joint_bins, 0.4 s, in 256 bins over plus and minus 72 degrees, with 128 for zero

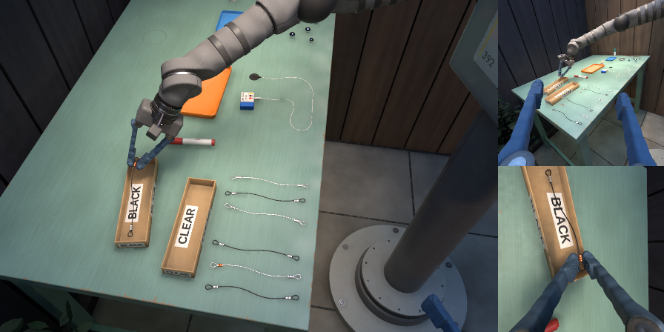R joints 82 11 -108 34 -96 43 -66, 849 -148 62, 57 16 -81, 82 -18 55, 5. L joints -8 51 24 98 -73 95 -121, 446 376 245, 36 -93 -7, -89 -32 -31, 124. Camera 683 506 830, -10 -60 -79, -98 18 -1

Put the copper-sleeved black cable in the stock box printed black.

124 123 127 119 127 127 128 42 128 128 128 128 128 128 128 255
